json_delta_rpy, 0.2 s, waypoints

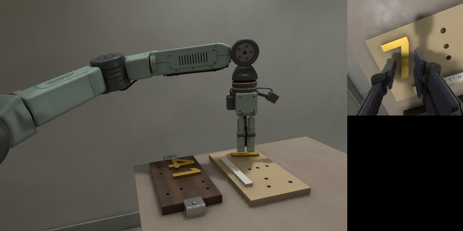R 829 42 57, 0 -1 -100, -46 -89 1, 26. Camera 452 -486 320, 30 92 -26, 94 -33 -8

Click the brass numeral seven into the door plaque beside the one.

{"arm": {"position": {"x": 1.1, "y": -0.1, "z": -13.6}}}
